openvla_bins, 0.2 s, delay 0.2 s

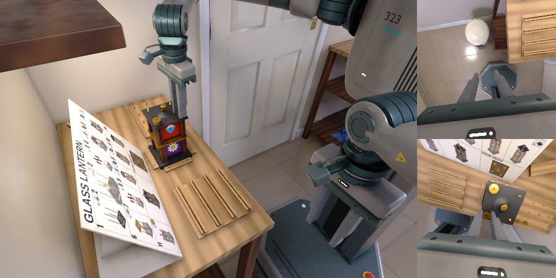R -88 -85 759, 0 75 66, -60 -53 60, 22. L 226 173 485, 1 75 66, -50 -57 65, 46. Base. Camera 630, -1 -75 -66

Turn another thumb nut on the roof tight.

128 128 128 129 192 184 28 128 128 128 128 128 128 91 128 128 128
